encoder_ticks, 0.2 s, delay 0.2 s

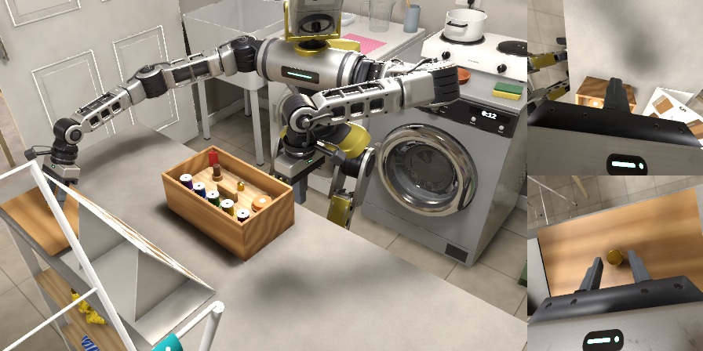R joints 78 46 -83 40 84 -53 4, 652 -491 43, 49 -9 -87, -17 -99 0, 45. L joints 121 39 -115 92 114 -85 -55, 473 197 202, 0 0 -100, 98 -20 0, 0. Torso joints 391. Base. Camera 1171 576 852, -67 -45 -59, -53 85 -5
2939,2568,1102,2498,3002,1446,2094,45,3430,2490,742,3094,3342,1076,1425,0,391,0,0,2048

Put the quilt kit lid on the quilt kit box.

2921,2514,1120,2398,3021,1464,2035,45,3429,2489,742,3094,3342,1076,1425,0,391,0,0,2048
